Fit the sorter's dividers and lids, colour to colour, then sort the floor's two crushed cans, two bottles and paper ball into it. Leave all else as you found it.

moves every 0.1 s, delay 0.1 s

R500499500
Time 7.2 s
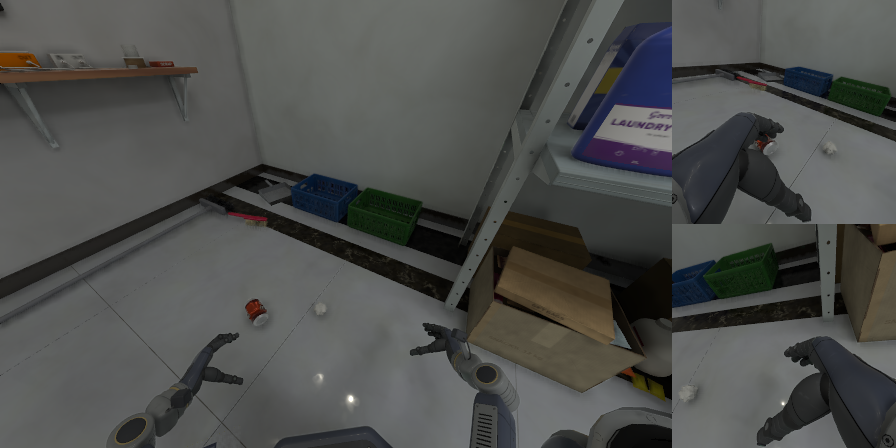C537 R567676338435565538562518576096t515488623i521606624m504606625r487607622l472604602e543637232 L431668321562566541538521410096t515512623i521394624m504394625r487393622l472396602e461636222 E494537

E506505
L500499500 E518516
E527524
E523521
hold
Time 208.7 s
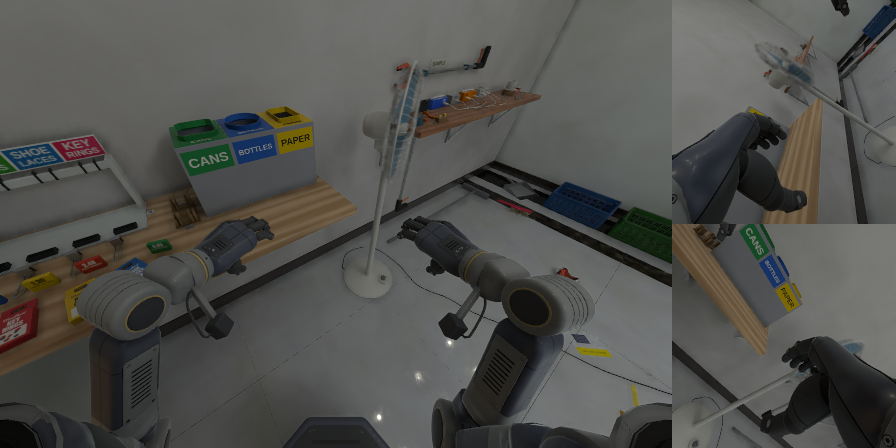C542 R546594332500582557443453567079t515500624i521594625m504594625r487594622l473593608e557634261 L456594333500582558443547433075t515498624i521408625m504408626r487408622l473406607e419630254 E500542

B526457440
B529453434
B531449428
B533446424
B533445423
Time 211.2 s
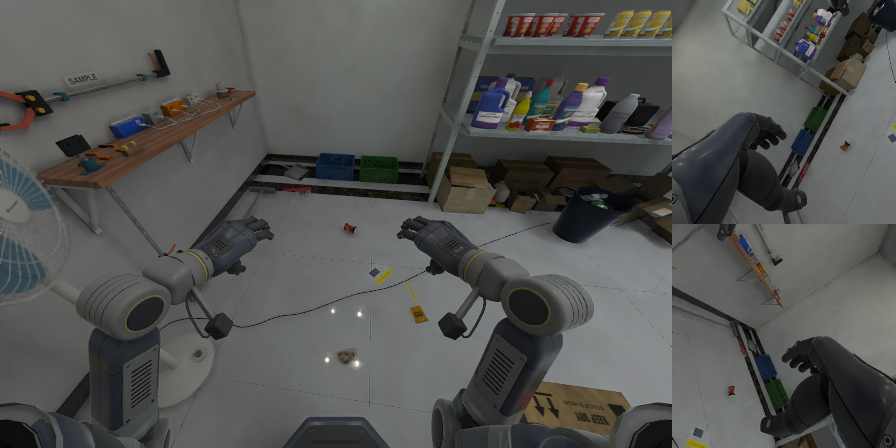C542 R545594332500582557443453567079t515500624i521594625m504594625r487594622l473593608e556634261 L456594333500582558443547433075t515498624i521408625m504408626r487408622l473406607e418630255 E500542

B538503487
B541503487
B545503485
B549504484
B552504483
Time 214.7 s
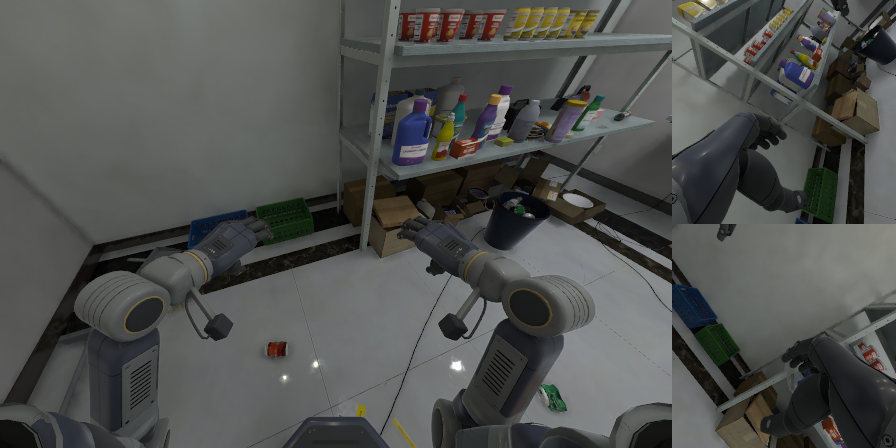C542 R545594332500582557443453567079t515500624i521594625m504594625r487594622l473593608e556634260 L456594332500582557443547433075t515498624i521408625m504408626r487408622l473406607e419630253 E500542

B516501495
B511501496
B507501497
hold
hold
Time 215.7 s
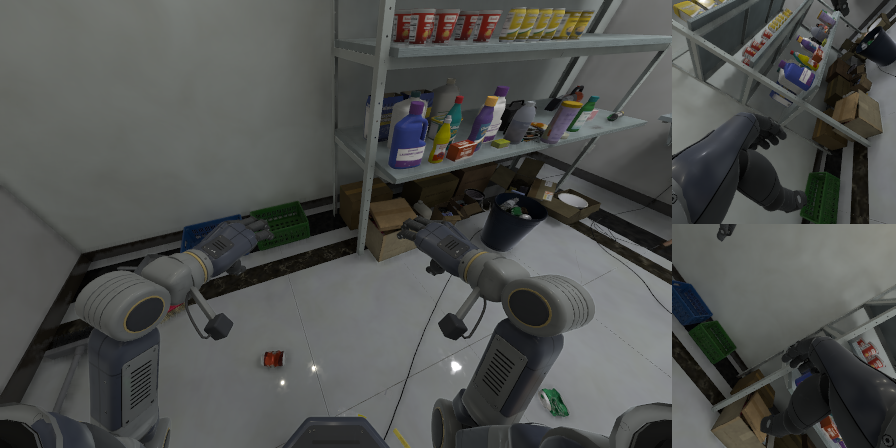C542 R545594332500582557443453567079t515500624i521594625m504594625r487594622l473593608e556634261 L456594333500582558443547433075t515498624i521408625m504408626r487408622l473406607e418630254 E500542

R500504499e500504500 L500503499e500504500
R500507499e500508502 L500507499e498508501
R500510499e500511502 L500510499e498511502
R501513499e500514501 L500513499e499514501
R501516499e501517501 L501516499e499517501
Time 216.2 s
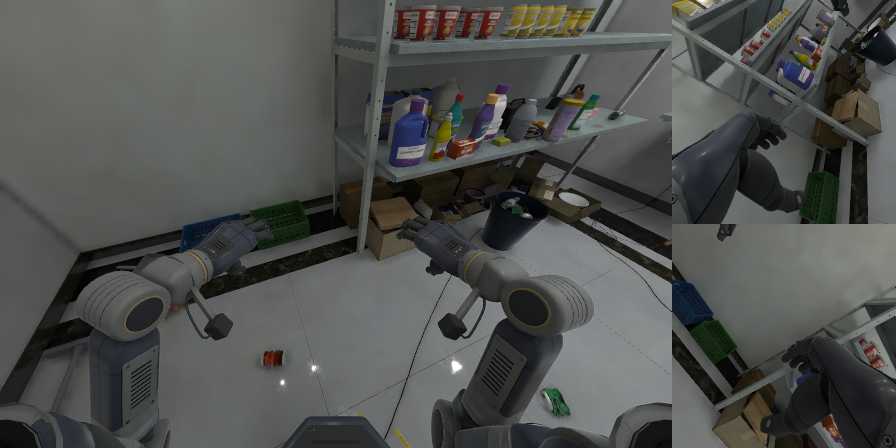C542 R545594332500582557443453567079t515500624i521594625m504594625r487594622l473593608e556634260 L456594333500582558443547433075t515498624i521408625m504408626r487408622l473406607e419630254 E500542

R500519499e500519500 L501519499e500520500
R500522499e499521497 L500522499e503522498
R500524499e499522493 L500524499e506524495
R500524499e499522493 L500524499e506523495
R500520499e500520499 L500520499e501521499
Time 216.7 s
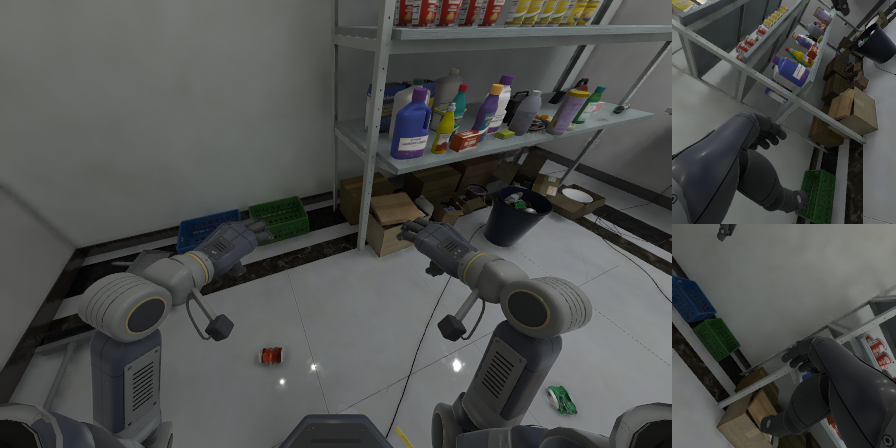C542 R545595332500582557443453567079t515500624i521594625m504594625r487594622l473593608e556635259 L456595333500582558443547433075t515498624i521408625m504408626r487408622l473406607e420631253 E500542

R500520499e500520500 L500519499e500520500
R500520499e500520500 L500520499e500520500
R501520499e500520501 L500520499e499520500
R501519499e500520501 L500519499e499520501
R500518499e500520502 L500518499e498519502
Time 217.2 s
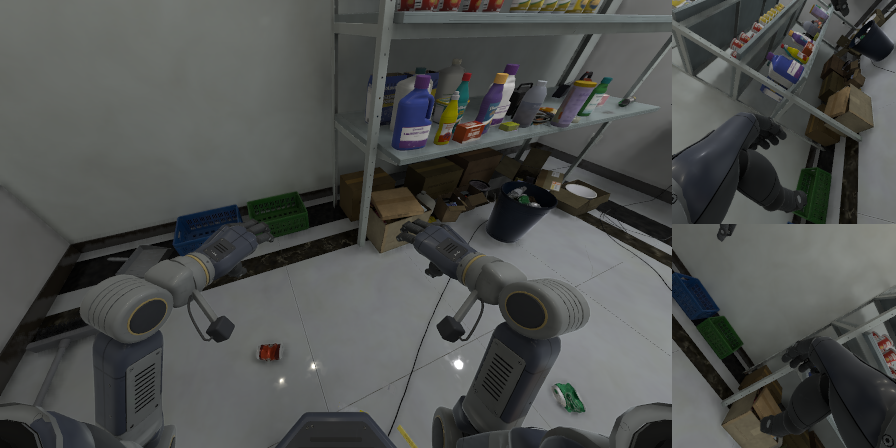C542 R545596332500582557443453567079t515500624i521594625m504594625r487594622l473593608e556635258 L456596333500582558442547433075t515498624i521408625m504408626r487408622l473406607e421631252 E500542

R500519499e500520501 L500519499e500520501
R500521500e500520499 L500521499e502521499
R500520500e500520500 L501520499e500520500
R500519499e500520501 L500518500e498519501
R500518499e500519502 L500518500e498519502
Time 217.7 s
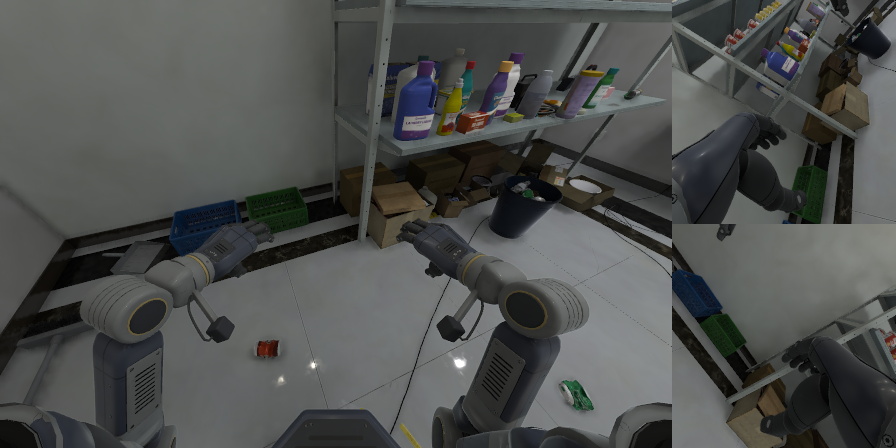C542 R545596332500582557443453567079t515500624i521594625m504594625r487594622l473593608e556635258 L456596332500582558443547433075t515498624i521408625m504408626r487408622l473406607e421631252 E500542

R500518499e501520502 L500519499e498519501
R500520499e500520499 L500520499e501521499
R500520499e500520499 L500520499e501520499
R501519499e500520500 L500519499e500520500
R501519499e500520501 L500519499e499519501
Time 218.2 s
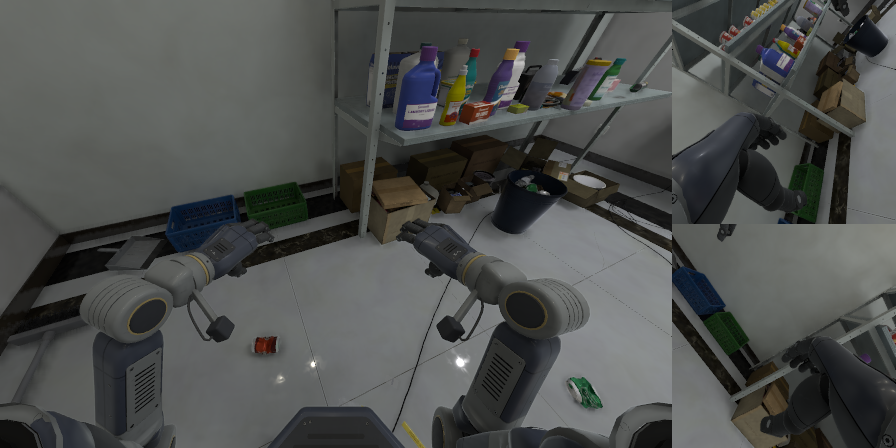C542 R545596332500582557443453567079t515500624i521594625m504594625r487594622l473593608e556635258 L456596333500582558442547433075t515498624i521408625m504408626r487408622l473406607e421631252 E500542

R500519500e500520502 L501519499e498519502
R500520500e500520500 L500520499e500520500
R500520499e500520499 L500520500e501520500
R500519499e500520500 L500519500e499519501
R500520499e500520499 L500519499e500520500
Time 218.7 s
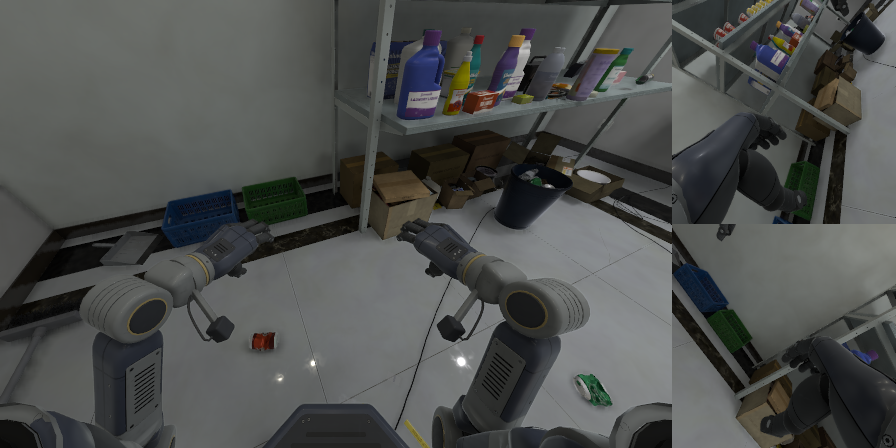C542 R545596332500582557443453567079t515500624i521594625m504594625r487594622l473593608e556635258 L456596333500582558442547433075t515498624i521408625m504408626r487408622l473406607e421631252 E500542

R500519499e500520500 L500519499e500520500
R500518499e500519502 L500518499e498519502
R500519500e500520502 L500519499e499519501
R500520500e500520500 L500520499e500520500
R500520499e500520500 L501520500e500520500
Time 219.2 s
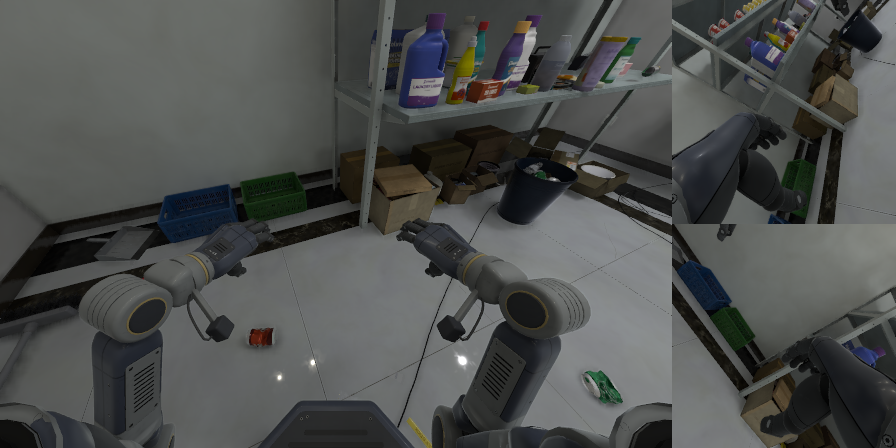C542 R545595332500582557443453567079t515500624i521594625m504594625r487594622l473593608e556635258 L456596333500582558443547433075t515498624i521408625m504408626r487408622l473406607e421631252 E500542

R501519499e500520501 L501519500e499520501
R500520499e500520500 L500520499e500520500
R500520499e500520499 L500520499e501521499
R500520499e500520500 L500519499e501520500
R500520500e500520500 L500519500e500520500
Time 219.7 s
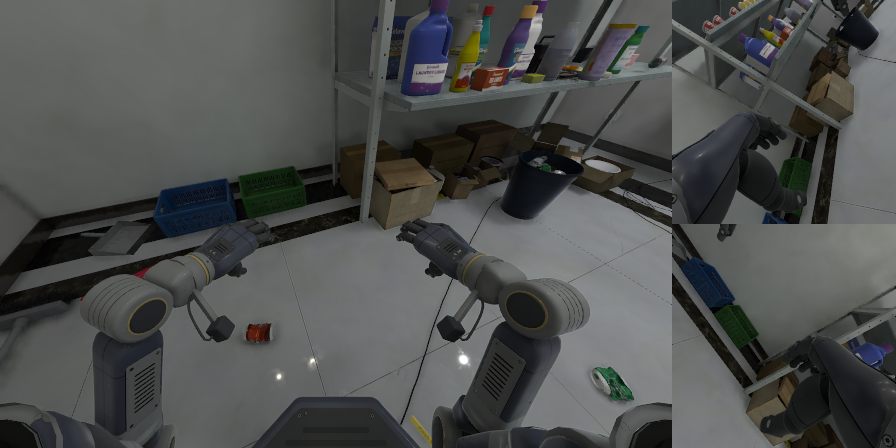C542 R545595332500582557443453567079t515500624i521594625m504594625r487594622l473593608e556635258 L456596333500582558443547433075t515498624i521408625m504408626r487408622l473406607e421631252 E500542

R500520500e500520500 L500520500e500520500
R500519499e500520501 L500520499e499520500
R500519499e500520502 L500519499e498520501
R500517500e501519505 L500517499e496518504
R501514500e502518509 L500514500e492516507
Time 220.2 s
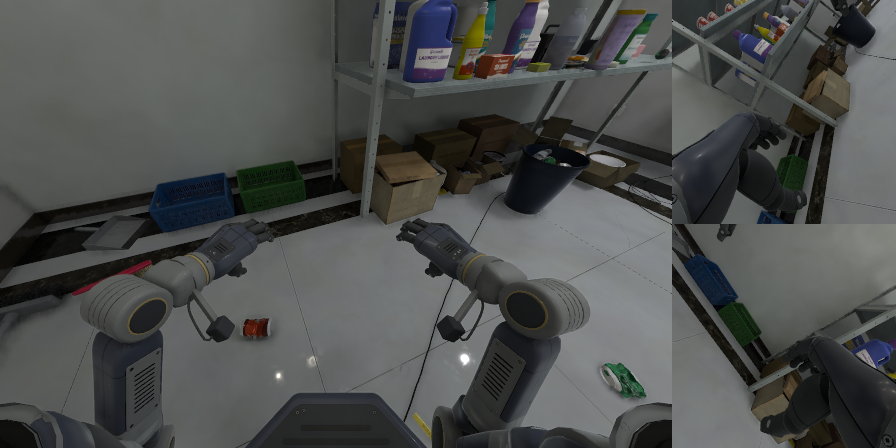C542 R545595332500582557443453567079t515500624i521594625m504594625r487594622l473593608e556635258 L456596333500582558443547433075t515498624i521408625m504408626r487408622l473406607e421631252 E500542

R501511499e502514507 L500511500e493513506
R500508499e501510503 L500508499e497509502
R500505499e500505500 L500505499e501506499
hold
hold
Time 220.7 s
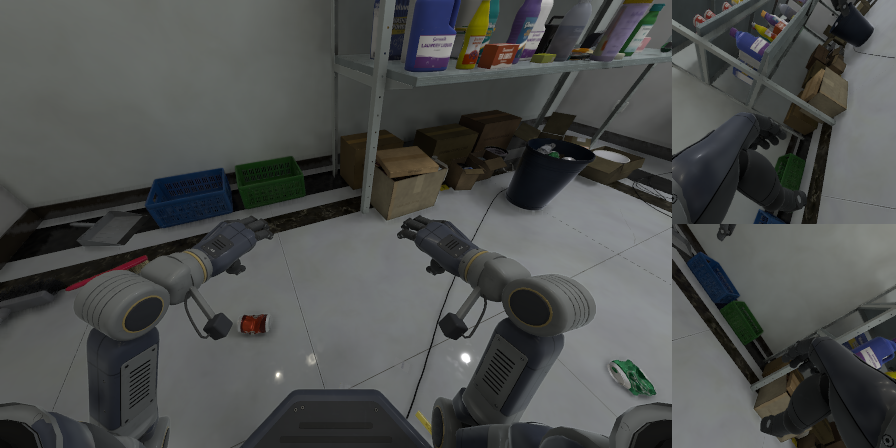C542 R545594332500582557443453567079t515500624i521594625m504594625r487594622l473593608e556634261 L456594333500582558442547433075t515498624i521408625m504408626r487408622l473406607e418630254 E500542

hold
L498511501499498501500t500508500i500492500m500492500r500492500l499494497
R500500500 L496522503497496501500t500513499i500489500m500486500r501490500l500492496
L493532504496493502500r501490500
L491539505495492503500i500495499r500493499l500493497
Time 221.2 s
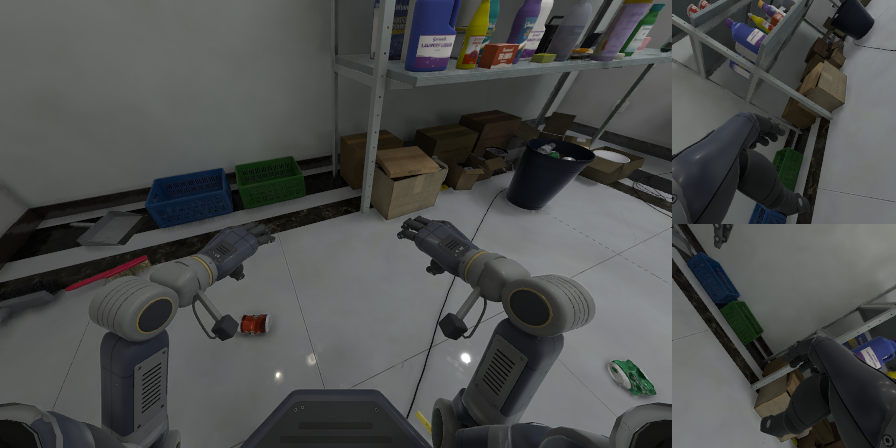C542 R545594332500582557443453567079t515500624i521594625m504594625r487594622l473593608e556634261 L454600334497583555445544429095t515508624i521398625m504398626r488399622l473402606e423632251 E500542

L490544506495491503500
L489546507495490503500l499497498
L489547507494490503500r500499500
L490548506494491503500
L490548506494491504500
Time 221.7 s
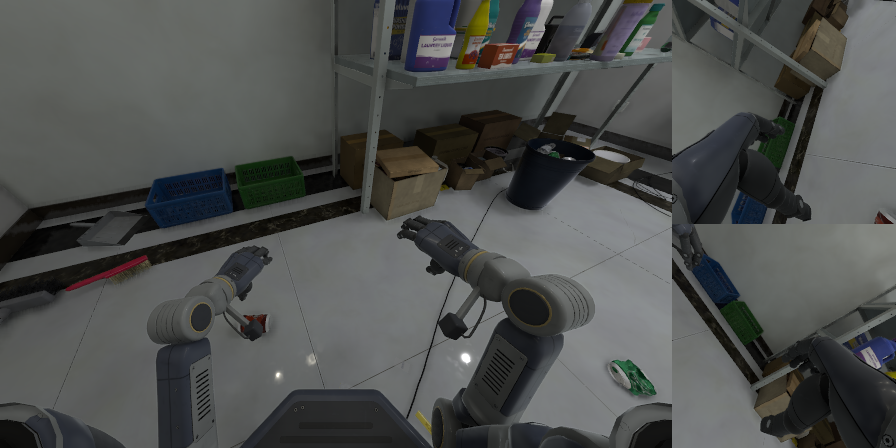C542 R545594332500582557443453567079t515500624i521594625m504594625r487594622l473593608e556634261 L448626337483588544457533416096t515511623i521397625m504394626r487394621l472397602e452636236 E500542

L489547507494490504500e528494490
L489547507495490503500
L489547507495490503500
L489547507494490503500
L489547507494491503500
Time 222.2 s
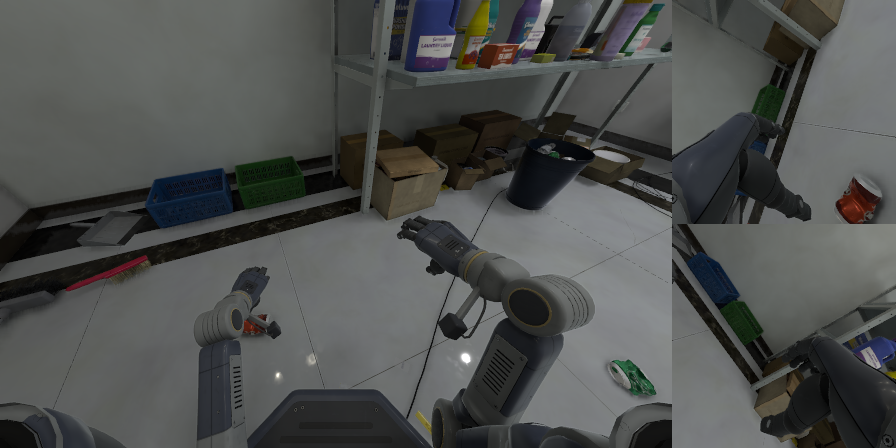C542 R545594332500582557443453567079t515500624i521594625m504594625r487594622l473593608e556634261 L441653340470591529472521406096t515511623i521397625m504394626r487394621l472396602e466634231 E500542

L488547507495491503500e498502506
L488547507495490503500e495503509
L489547508494490503500e484505511
L490545508495491503500e466506512
L492539505496492502500e439505510
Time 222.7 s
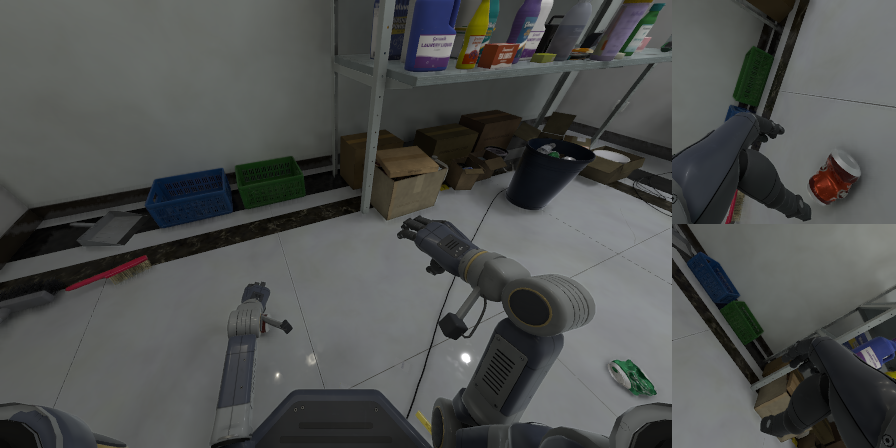C542 R545594332500582557443453567079t515500624i521594625m504594625r487594622l473593608e556634261 L434680344461591512489508401096t515511623i521397625m504394626r487394621l472396602e461635235 E500542

L493531503496494502500
L492528503496494502500i500498499
L495525507498494501500
L494525505498494501500
L496516503
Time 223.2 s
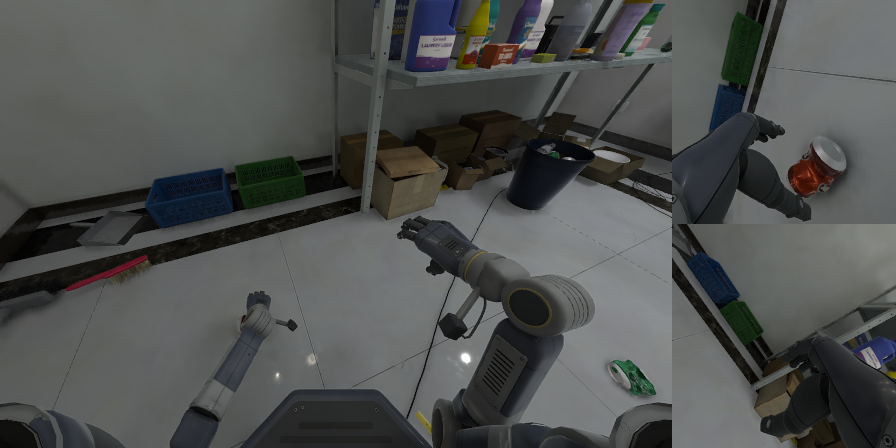C542 R545594332500582557443453567079t515500624i521594625m504594625r487594622l473593608e556634261 L430697346456590501501501400096t515511623i521399626m504394626r487394621l472396602e432635244 E500542

L499505501499499500500
hold
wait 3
L500500500
hold
hold
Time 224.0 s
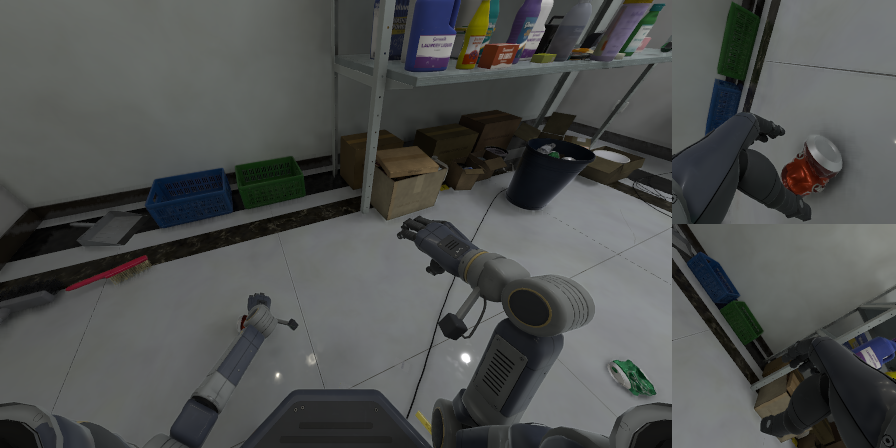C542 R545594332500582557443453567079t515500624i521594625m504594625r487594622l473593608e556634261 L429700347456590499502500400096t515511623i521399626m504394626r487394621l472396602e430634248 E500542

L498509500501500500500
L495519500
L493524500
L493526500e493497511
L495524500e493497512
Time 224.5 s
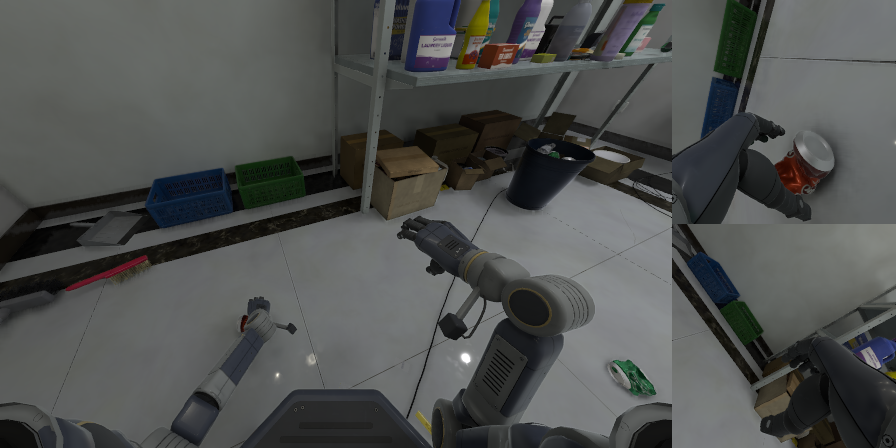C542 R545594332500582557443453567079t515500624i521594625m504594625r487594622l473593608e556634261 L427709347456590499503500400096t515511623i521399626m504394626r487394621l472396602e429634250 E500542

L496520500
L496516499
L496512500
L498507500
hold
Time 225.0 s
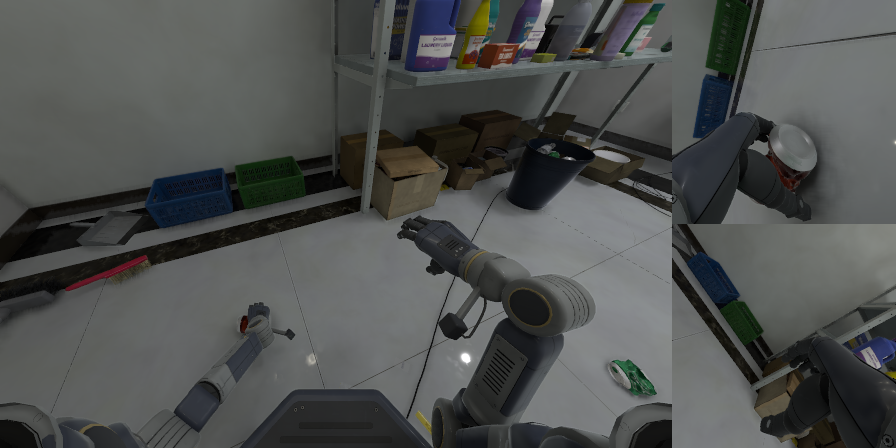C542 R545594332500582557443453567079t515500624i521594625m504594625r487594622l473593608e556634261 L425718347456590499502500400096t515511623i521399626m504394626r487394621l472396602e427632256 E500542

hold
hold
Lt500491501i500501500m500504500r500505500l500500501
hold
Lt500492501m500504500r500505500l500501501
Lt500494500m500504500r500505500l500504502
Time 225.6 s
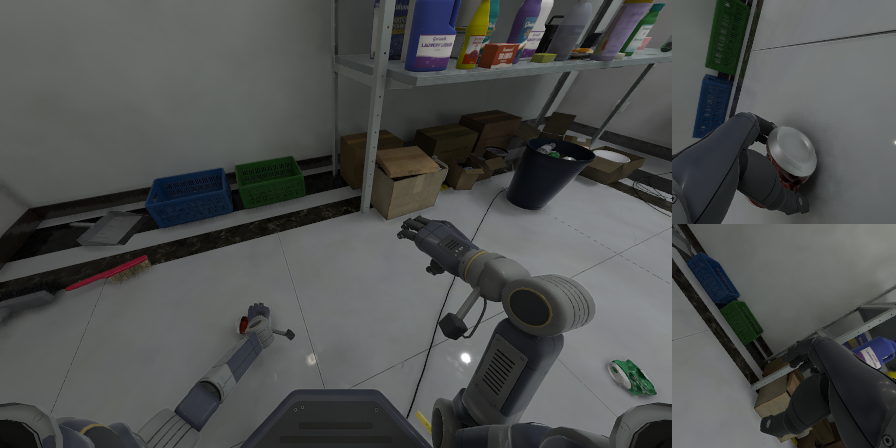C542 R545594332500582557443453567079t515500624i521594625m504594625r487594622l473593608e556634261 L425719347456590499502500400088t515503624i521404627m504398626r487398621l472397603e427632256 E500542

Lt500495500m500504500r500506500l500504502
Lt500495500i500494498m500504500r500506500l500503501
Lt500494500i500492498m500505500r500506500l500498499
Lt500494500m500505500r500506500
Lt500495500m500505500r500506500l500497498
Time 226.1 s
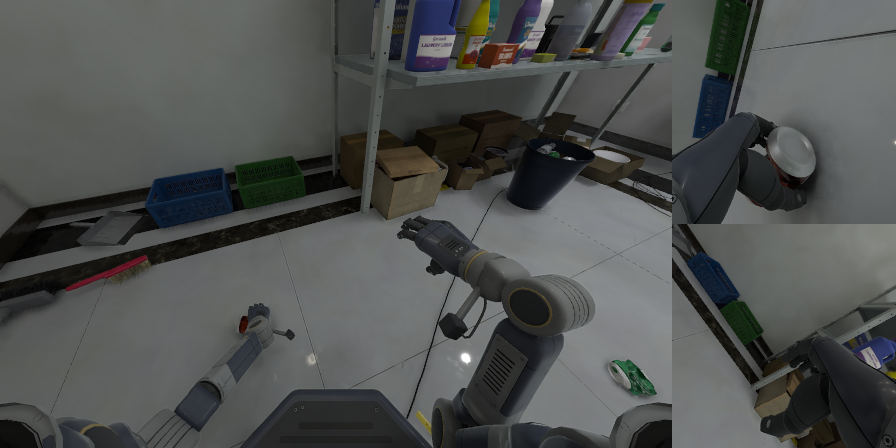C542 R545594332500582557443453567079t515500624i521594625m504594625r487594622l473593608e556634261 L425719347456590499502500400079t515496624i521400626m504404625r488407621l472400604e427632256 E500542

Lt499495500m500505500r500506500l500499500
Lt499496500m500505500r500505500
Lt500501500m500505500r500500501l500499500
Lt500496500i500502501m500500499r500495500l500504502
Lt500490500i500504502m500501500l501508504
Lt501484499i500507502m500502500r500497500
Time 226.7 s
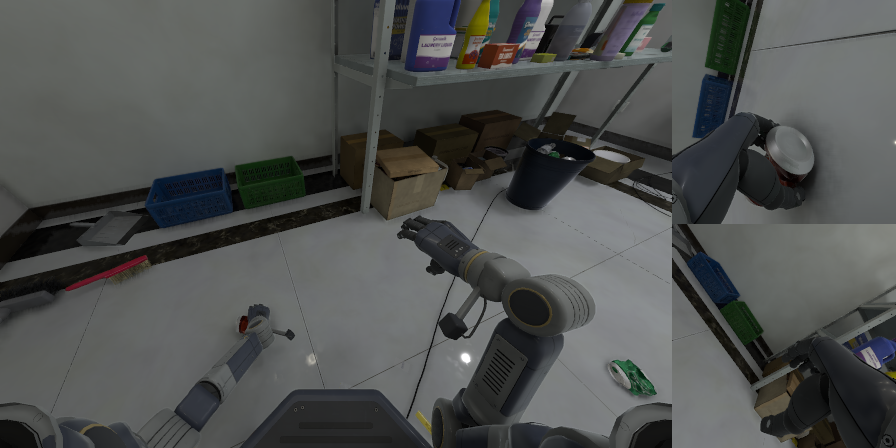C542 R545594332500582557443453567079t515500624i521594625m504594625r487594622l473593608e556634261 L425719347456590499502500400075t515494624i521397625m504409625r487410622l472398604e427632256 E500542

Lt500487499m500505500r500501500
Lt500490499i500506501m500508499l500504502
Lm500509499
Lt500491499r500502500l500503501
Lt500489499
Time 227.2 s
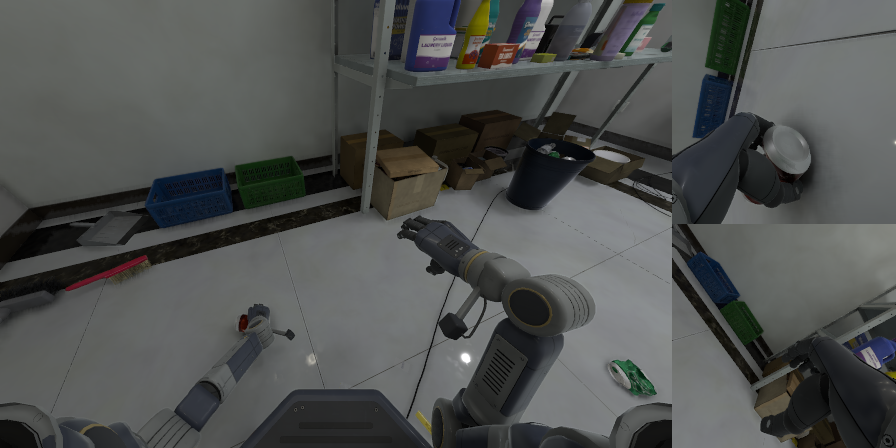C542 R545594332500582557443453567079t515500624i521594625m504594625r487594622l473593608e556634261 L425719347456590499502500400065t516486624i521403627m504410625r487409622l472407608e427632256 E500542

Lt500488499i500502500m500506500r500502500
L500493500
L500482500
L500469500
L501458499
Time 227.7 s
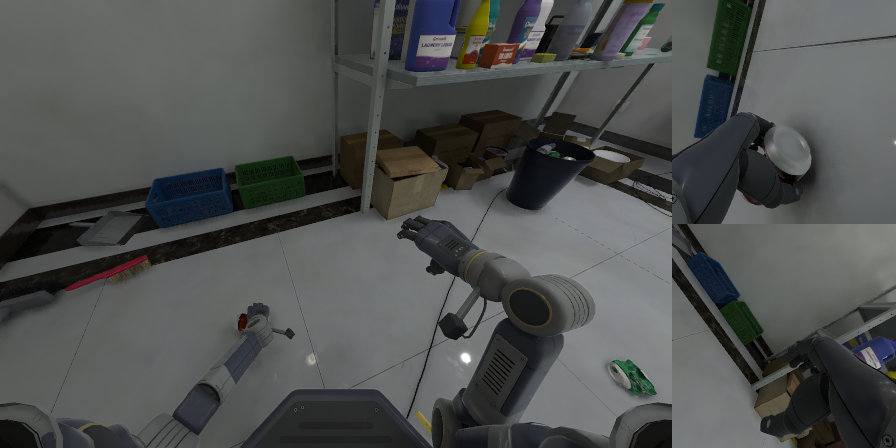C542 R545594332500582557443453567079t515500624i521594625m504594625r487594622l473593608e556634261 L425715347456590499502500400064t515486624i521404627m504410625r487410622l473409608e427633254 E500542

L503452498501501499500e507504478
L506449496502503499500e512504476
L508452495503505499500e528506475
L509460495504507498500e554506477
L509464496504507498500e574502485
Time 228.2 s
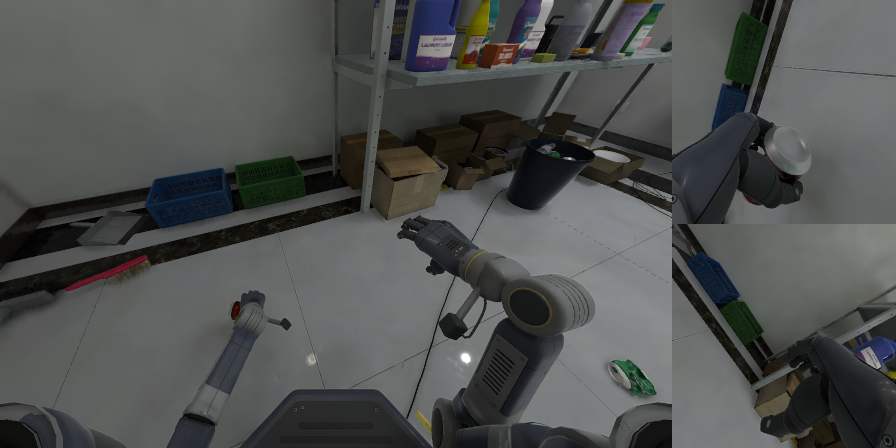C542 R545594332500582557443453567079t515500624i521594625m504594625r487594622l473593608e556634261 L428688345459591505497504400064t515486624i521404627m504410625r487410622l473409608e443636238 E500542

L509461495505507498500e565497492
L511457491505509498500e543494491
L512452490506511498500e525494490
L513450491506511498500e514496492
L514450491506511497500e506498495
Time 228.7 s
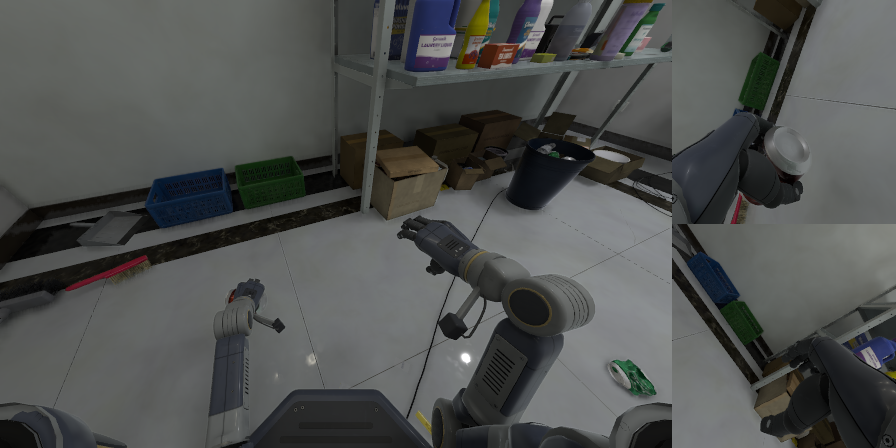C542 R545594332500582557443453567079t515500624i521594625m504594625r487594622l473593608e556634261 L434667342465591520483514403064t515486624i521404627m504410625r487410622l473409608e464634234 E500542

L514450491506511497500i499501500m501506499r500502500e499500497
L514449492506511497500e492502500
L514449492506510496500
L514450492506510496500
L514450492506510497500
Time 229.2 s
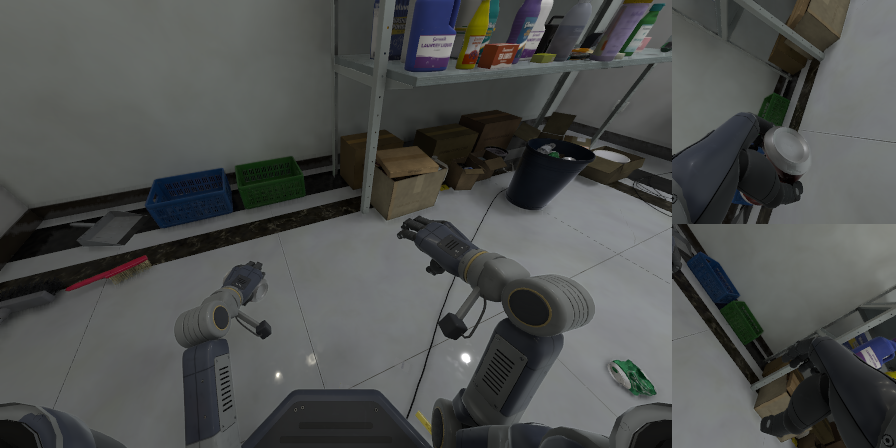C542 R545594332500582557443453567079t515500624i521594625m504594625r487594622l473593608e556634261 L442638338476590537465527411064t516486624i521404627m504410625r487411622l473409608e463635233 E500542

L514450492506510497500
L514450492506511496500
L514451492506511496500e434496524
L513452492506510497500e435489527
L511457492505509497500e445485528
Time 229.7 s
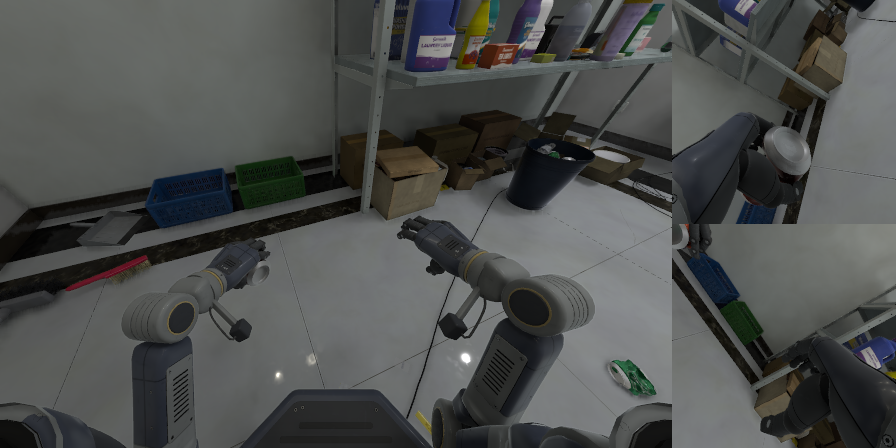C542 R545594332500582557443453567079t515500624i521594625m504594625r487594622l473593608e556634261 L450610335490586551450540423064t516486624i521404627m504410625r487411622l473409608e436636242 E500542

L510464494505508497500e458484525
L507474496504505498500
L503487498502502499500
hold
hold
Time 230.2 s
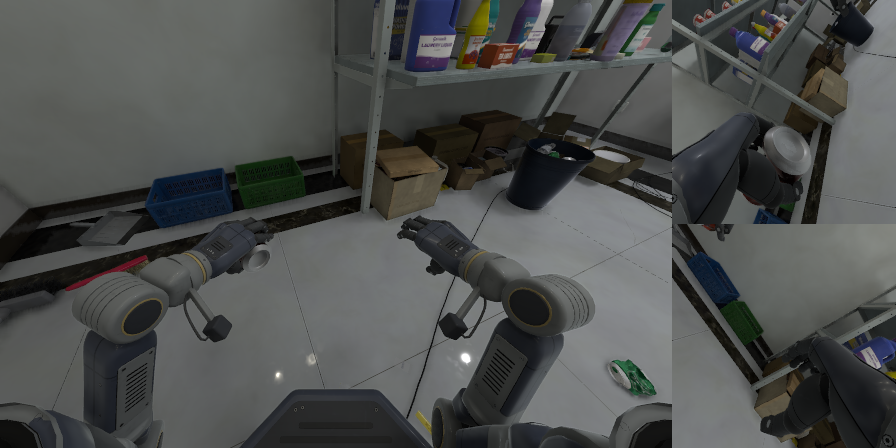C542 R545594332500582557443453567079t515500624i521594625m504594625r487594622l473593608e556634261 L455594332500582558443547433064t516486624i521404627m504410625r487411622l473409608e416629253 E500542

L500500500
hold
B501500499
B505499494
B511497486
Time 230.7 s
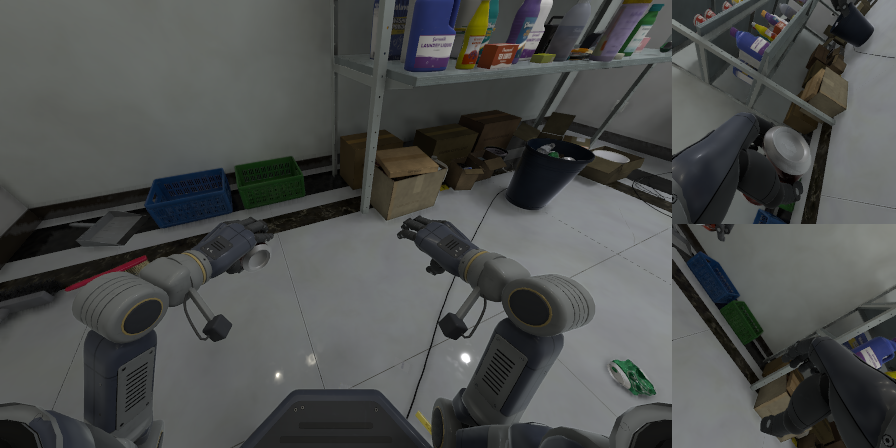C542 R545594332500582558443453567079t515500624i521594625m504594625r487594622l473593608e556634261 L455594332500582558443547433064t516486624i521404627m504410625r487411622l473409608e416629253 E500542

B517495477
B523493469
Lt499488499i500500499r500501500 B529492462
B534490456
B539489450
